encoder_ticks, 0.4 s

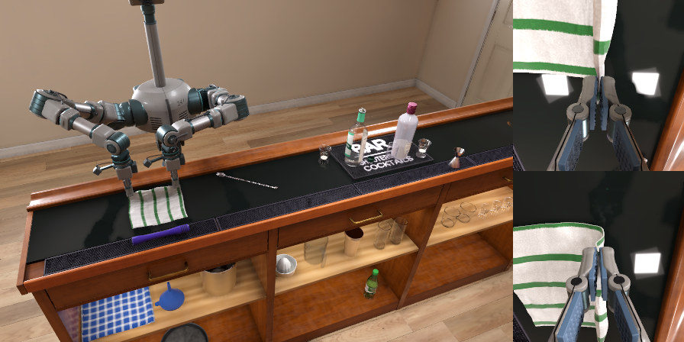R joints -37 137 40 112 -61 70 -36, 442 -252 67, 5 -1 -100, -99 10 -5, 2. L joints 109 5 -96 84 106 -87 -18, 461 -76 66, 5 -1 -100, -99 10 -5, 2. Torso joints 421. Base. Camera 1682 -254 1045, -73 31 -61, 40 92 0
1632,3605,2504,3324,1352,2840,1634,2,3293,2107,960,3005,3252,1062,1842,2,421,0,0,2048

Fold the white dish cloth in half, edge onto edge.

1570,3624,2542,3230,1300,2824,1609,0,3288,2074,942,2896,3199,1085,1768,0,419,0,0,2048
